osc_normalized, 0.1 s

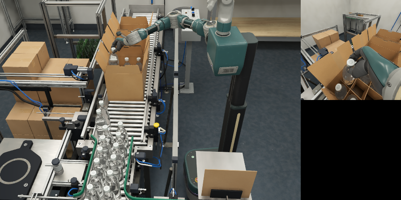R 678 -381 365, 60 5 -80, 22 -97 10, 17, tips 15 33 123, 22 65 125, 4 66 124, -13 62 122, -28 64 109. Base. Camera 522 1422 1436, -3 -76 -65, -100 7 -3

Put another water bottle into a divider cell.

[0.010, -0.006, -0.044, 0.018, 0.031, -0.007, 0.96, 0.000, 0.000, 0.000, 0.000, 0.000, 0.000, 0.000, 0.000, 0.000, 0.000, 0.000, 0.000, 0.000, 0.000, 0.000, 0.000, 0.000, 0.000]
